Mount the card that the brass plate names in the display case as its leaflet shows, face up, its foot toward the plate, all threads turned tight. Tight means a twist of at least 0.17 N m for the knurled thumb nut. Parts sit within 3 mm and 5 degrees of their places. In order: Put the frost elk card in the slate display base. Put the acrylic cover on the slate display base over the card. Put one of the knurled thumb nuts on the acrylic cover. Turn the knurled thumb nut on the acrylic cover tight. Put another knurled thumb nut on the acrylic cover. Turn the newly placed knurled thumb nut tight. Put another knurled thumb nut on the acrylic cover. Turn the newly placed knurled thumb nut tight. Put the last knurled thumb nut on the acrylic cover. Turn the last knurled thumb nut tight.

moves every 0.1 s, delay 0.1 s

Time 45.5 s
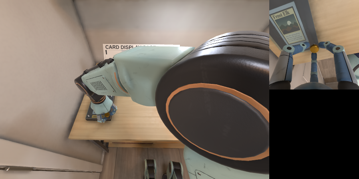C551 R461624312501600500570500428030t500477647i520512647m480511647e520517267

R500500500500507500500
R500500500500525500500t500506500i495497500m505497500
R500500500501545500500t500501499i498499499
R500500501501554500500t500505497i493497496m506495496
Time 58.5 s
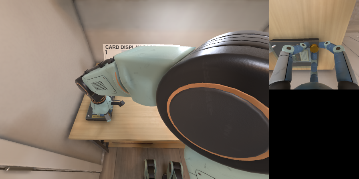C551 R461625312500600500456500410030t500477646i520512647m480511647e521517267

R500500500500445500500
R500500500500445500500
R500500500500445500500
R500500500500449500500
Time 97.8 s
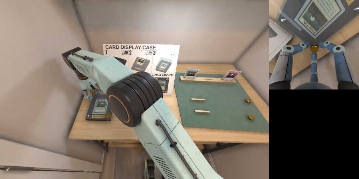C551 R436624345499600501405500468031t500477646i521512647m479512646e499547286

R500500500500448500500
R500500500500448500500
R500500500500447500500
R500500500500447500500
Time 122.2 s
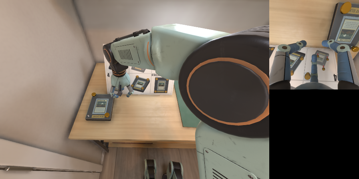C551 R484612338499600501411499545050t500467647i529517646m472517646e529518273

R560499491500504500500
R559499490500504500500
R561499490499504499500
R561499491499504499500
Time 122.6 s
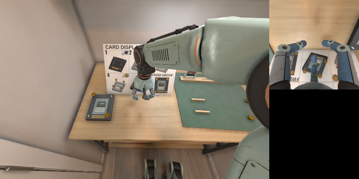C551 R511612333499600501414498550050t500467647i529517646m472517646e542510264

R561499491500504499500
R560499491500504499500
R561500491499504499500
R561500491499504499500
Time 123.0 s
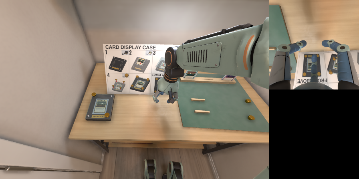C551 R538612329499600501417498556050t500467647i529517646m471517646e550506255

R560500491499504499500
R561500491500504498500
R561500491500505498500
R561500491500505499500
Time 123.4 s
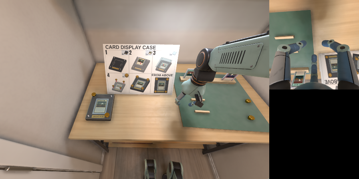C551 R565612325499600501421499561050t500467647i529517646m471517646e553505252

R561500492499504499500
R561501492499504499500
R561501491500504499500
R562501491500504499500
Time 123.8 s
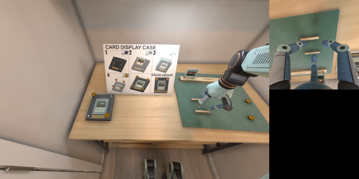C551 R592612321499600500425499566050t500467647i529517646m471517646e558506253

R561500492500504499500
R561501492499504499500
R562501491499504499500
R563501491500504499500
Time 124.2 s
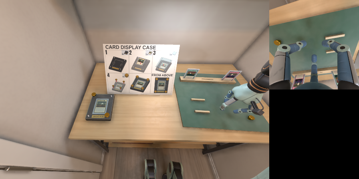C551 R619612317499600500429499571050t500467647i529517646m471517646e567509259

R562502491500504499500
R559504492500504499500
R553514493500504499500
R544522495500504499500
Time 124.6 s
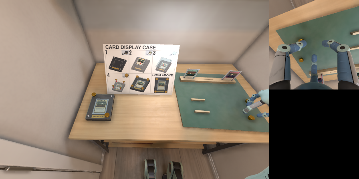C551 R645614312499600500434499575050t500467647i529517646m471517646e581515264

R527523497
R512519499500501499500
R504511500
hold
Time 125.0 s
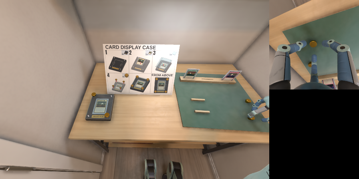C551 R655623311499600500436499577050t500467647i529517646m471517646e591522267

hold
R500501501t500501500i499500500
R501507501499500499500t500503499i497498499m503498499
R502513500t500511497i487492496m512493496
R501517500t500503499i496497499m504498499
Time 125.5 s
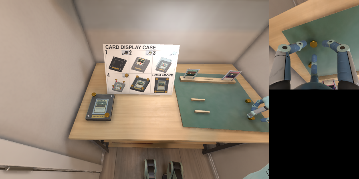C551 R656624311500600500436500577049t500468646i528516646m472517646e591523268

R500515500t500511497i487493495m512493496
R500509500t500496502i505503502m495502503
hold
Rm493504503
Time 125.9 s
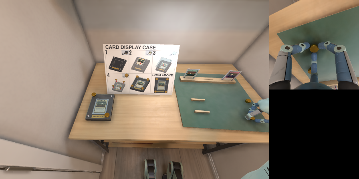C551 R656630311500600499436501577028t500477644i518510643m481511644e593525269

hold
Rt500506500i496498501m505497500
Rt500512500i490495500m510494500
Rt500512500i490494500m510494500
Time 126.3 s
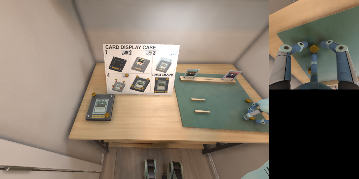C551 R656630311500600500436501577041t500472647i525514646m475514647e593525270

Rt500511500i489494500m510494500
Rt500503498i496497498m505498498
Rt500505497i493495496m507496496
R500499500t500507496i491494494m509495494
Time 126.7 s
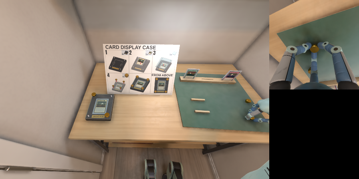C551 R656630311500600500436501577021t500482648i517510648m484509648e593525270

R500492500t500507497i491495495
R498483500500499500500m507496496
R490472500500492500500
R479466500500484500500
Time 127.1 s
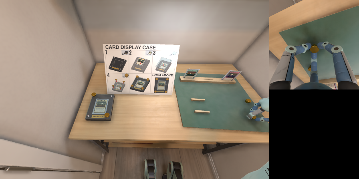C551 R655627311500600500436501577020t500482646i517509646m484509646e592523269

R461477501500478500500
R446492501500475500500
R439498501500475501500t500507497i491495496m509495496
R439499500500475501500t500508496i489494495m510495495
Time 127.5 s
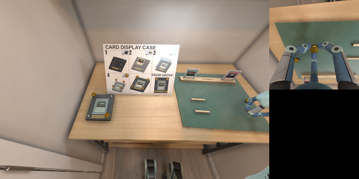C551 R640617312501600500416501554020t500482646i516509646m484509646e579514263

R441499500500475501500t500509496m511494495
R440499501499475501500i489494494
R440499501499475501500
R440499501500475501500
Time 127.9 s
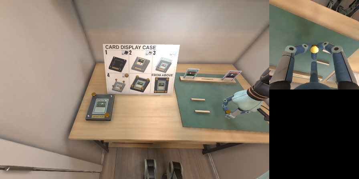C551 R612617312501600500402501517020t500483646i516509646m484509646e564508256

R439499500500474502500
R440499501500475502500
R440499501500475501500
R439500501500474501500
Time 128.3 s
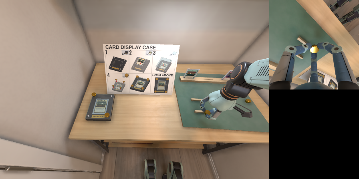C551 R586616312501600500402501479020t500483646i516509646m484509646e555504248

R440500501500475501500
R440499501500475502500
R439500501500475502500
R440500502500475501500
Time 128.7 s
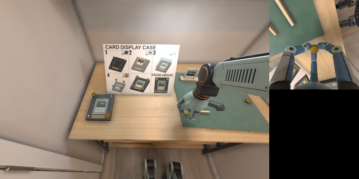C551 R559616312501600500418501443020t500483646i516509646m484509646e552502242

R439500502500475501500
R439500502500475502500
R439500502500475502500
R439500501500475502500
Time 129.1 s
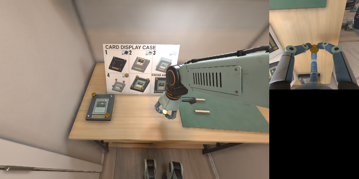C551 R532616312501600501445501416020t500483646i516509646m484509646e551503244

R438500501500474501500
R439501502500475501500
R439501502500475502500
R439501502499475502500
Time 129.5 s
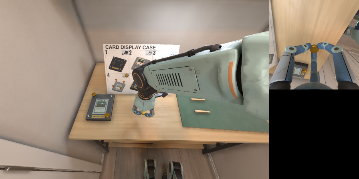C551 R506616312501600501482501402020t500483646i516509646m484509646e545505252

R439501502499475501500
R438501502500475501500
R438501501500475501500
R438501501500475501500
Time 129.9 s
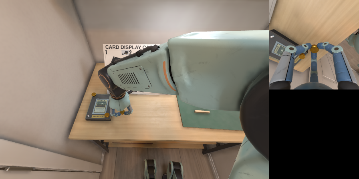C551 R479617312500600500520500402020t500483646i516509646m484509646e533510261

R439502502500475501500
R440503502500475501500
R442505501500476501500
R448508501500479501500
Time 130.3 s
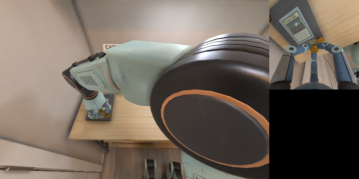C551 R452617312500600500556500417020t500483646i516509646m484509646e517518267

R464512501500484501500
R480514501500490501500
R492509501500495502500
hold
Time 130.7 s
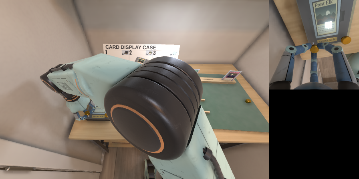C551 R436621312500600500575500434020t500483646i516509646m484508646e505527270

hold
hold
R499500500
R499502500
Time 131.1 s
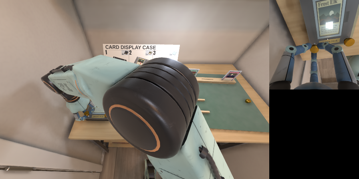C551 R435622312499600500576501435020t500483646i516509646m484508646e505527270

R500504499501500499500
R500505499
R500505499
R500504500
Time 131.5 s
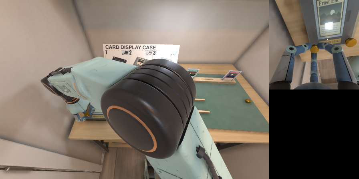C551 R435624312500600501576501435020t500483646i516509646m484509646e504528270

hold
R500500500
hold
Ri489493495m511495495
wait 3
R500500500500502500500
R500500500500507500500t500505498i492495496m507497497
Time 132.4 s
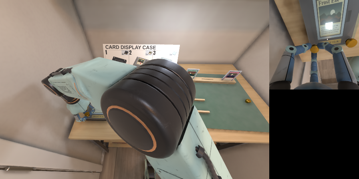C551 R435624312499600501576501435020t500483646i516509646m485509646e504528270

R500500500499526500500
R500500500499545500500
R500500500500553500500i490496496
R500500500500555500500t500507497i489495495m508495496
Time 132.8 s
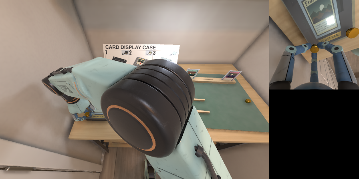C551 R435624312500600500546500411020t500483646i517509646m485509646e504528270

R500500500500555500500t500508496i488495494m509494495
R500501500500555500500i487495494m510494495
R500501499500555500500
R499500499500555500500
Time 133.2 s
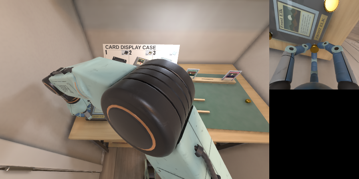C551 R435624312499600500465500406020t500483646i517509646m485509646e504528271

R499500499500554500500
R499500499500555500500
R499500499500555500500
R499500500501556500500
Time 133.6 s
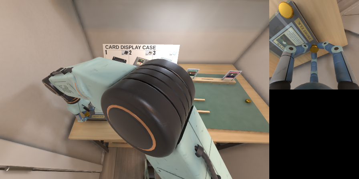C551 R435624312500600500407500463020t500482646i516508646m485508646e504528270

R499500500501555501500
R499500499500556501500
R499500500500555501500
R498500500500555500500
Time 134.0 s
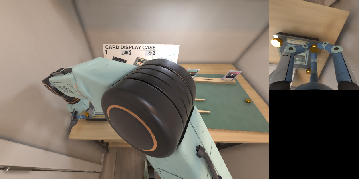C551 R435624312499600501411499545020t500482646i516508646m484508646e504528270

R498500500500556500500
R499500500501552500500
R499500500501532500500
R499500500500511501500
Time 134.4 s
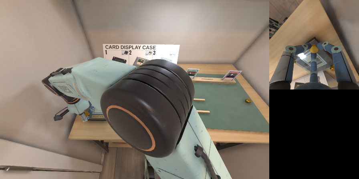C551 R435625312500600501472499596020t500482646i516509646m484508646e503528270

hold
hold
R499500501500498500500t500504499i495497498m506497498
R499500501500493500500t500501500i499500500m501500500
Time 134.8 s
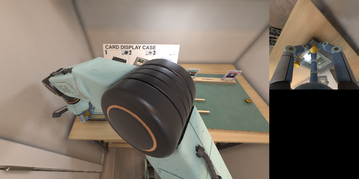C551 R435625312499600501482499598020t500482646i516509646m484508646e504528270

R500500501500474500500t500498500i502501500m498501500
R500501500500455500500t500497500i503502500m498502500
R500501501500446500500t500498499
R501500501500444500500
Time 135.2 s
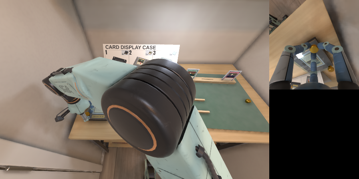C551 R435625312499600501447499585024t500480646i517510646m482509646e504528270

R501499500500444500500t500499500m498502500
R500499500500446500500t500498501i501500500
R500500500500445499500
R500500500500445499500
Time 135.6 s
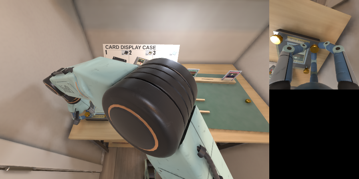C551 R435624312499600501401499516028t500478646i519511646m480511646e504528270

R499500500499445500500t500499500
R500500500499445500500i501501501
R500500500500445500500
R500499500500445500500
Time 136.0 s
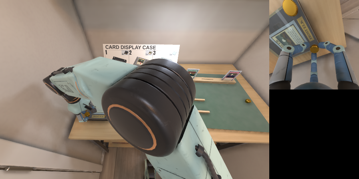C551 R435624312499600500422499437030t500477647i519511646m480511647e504528271

R500499500500445500500
R500500500500445500500
R500500499500445500500
R500500499500445500500
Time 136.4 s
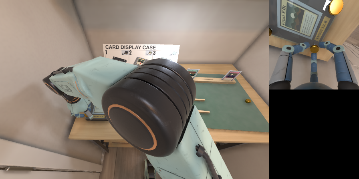C551 R435624312499600500495500400031t500477646i520512647m480511647e504528271

R500500500500445500500
R500500501500449500500
R500500500500469500500
R500500500500489500500
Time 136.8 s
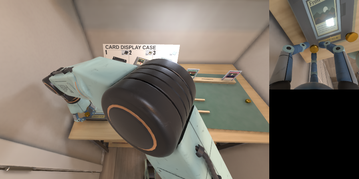C551 R435624312500600500570500428031t500477646i520512647m480511647e504528271

hold
hold
R500500500500502500500t500506500i495497500m505498500
R500500499500507500500t500510500m509495500
